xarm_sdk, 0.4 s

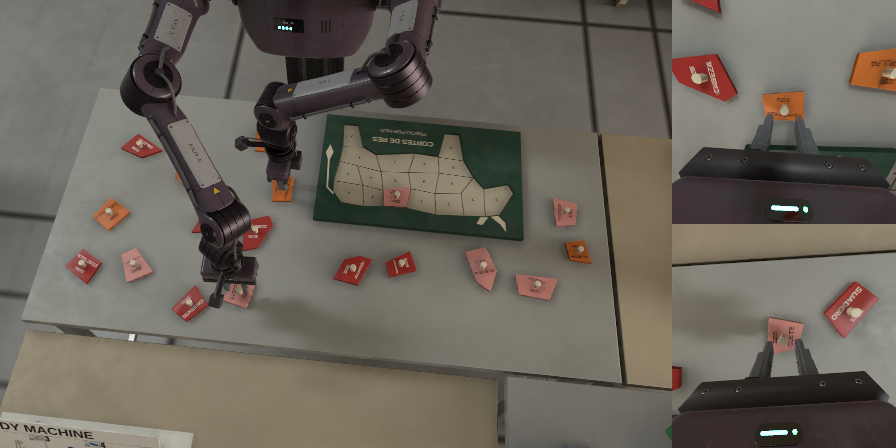R 610 -134 51, 0 0 -100, -2 -100 0, 30. L 333 -49 55, 0 0 -100, -99 12 0, 30. Base. Camera 1085 99 1345, -44 -1 -90, -5 100 1
right.set_servo_cartesian([609.8, -134.0, 51.4, -179.7, 0.2, -1.4])
right.set_gripper_position(233)
left.set_servo_cartesian([332.5, -49.2, 54.8, -179.9, 0.2, -96.9])
left.set_gripper_position(235)
base.move(0.0, 0.0, 0.0)

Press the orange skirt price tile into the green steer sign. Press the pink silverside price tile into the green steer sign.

right.set_servo_cartesian([609.8, -133.5, 51.4, -179.8, 0.2, -1.4])
left.set_servo_cartesian([330.7, -56.8, 51.3, -179.8, 0.1, -97.0])
base.move(-0.1, 0.2, 0.0)
